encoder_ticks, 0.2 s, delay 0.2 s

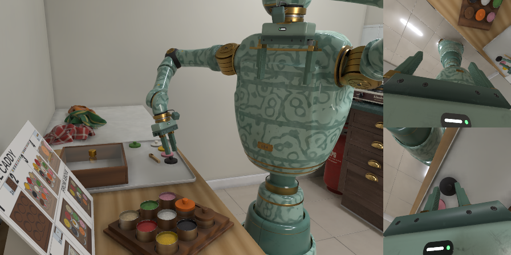R joints 61 91 -91 124 -108 63 -94, 268 -357 874, -8 31 -95, 97 24 0, 36. L joints 128 41 -88 116 -100 122 -144, 357 152 1222, 0 -1 -100, 0 -100 1, 110. Torso joints 356. Base. Camera 1019 510 1296, -68 -68 -27, -71 70 2
2738,3088,1017,3463,824,2770,977,36,3501,2514,1042,3367,909,3437,409,110,356,0,0,2048

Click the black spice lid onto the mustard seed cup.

2721,3064,1005,3432,831,2740,973,36,3501,2514,1042,3367,909,3437,409,110,356,0,0,2048
